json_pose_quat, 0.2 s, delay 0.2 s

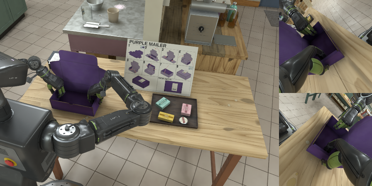R 475 -118 46, 4 -5 -100, -8 100 -6, 20, tips 15 30 124, 24 64 125, 6 64 125, -10 40 67, -21 39 59. L 457 121 42, 1 7 -100, -7 100 7, 6, tips 15 -37 123, 23 -58 125, 6 -58 125, -10 -44 55, -22 -42 51. Base. Camera -376 -567 1051, 70 17 -70, 28 -96 5
{"right": {"position": [0.475, -0.118, 0.046], "rotation": [0.017, -0.041, 0.999, -0.028], "gripper": 0.020, "thumb": [0.015, 0.030, 0.124], "index": [0.024, 0.064, 0.125], "middle": [0.006, 0.064, 0.125], "ring": [-0.010, 0.040, 0.067], "little": [-0.021, 0.039, 0.059]}, "left": {"position": [0.457, 0.121, 0.042], "rotation": [0.007, -0.034, 0.999, 0.035], "gripper": 0.006, "thumb": [0.015, -0.037, 0.123], "index": [0.023, -0.058, 0.125], "middle": [0.006, -0.058, 0.125], "ring": [-0.010, -0.044, 0.055], "little": [-0.022, -0.042, 0.051]}, "base": [0.000, 0.000, 0.000]}

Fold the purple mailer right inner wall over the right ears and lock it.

{"right": {"position": [0.473, -0.119, 0.034], "rotation": [0.002, -0.043, 0.998, -0.035], "gripper": 0.019, "ring": [-0.010, 0.042, 0.075]}, "left": {"position": [0.455, 0.123, 0.025], "rotation": [-0.002, -0.034, 0.999, 0.037], "gripper": 0.011, "thumb": [0.015, -0.034, 0.123], "index": [0.023, -0.062, 0.125], "middle": [0.006, -0.061, 0.125], "ring": [-0.010, -0.043, 0.056], "little": [-0.021, -0.041, 0.052]}}
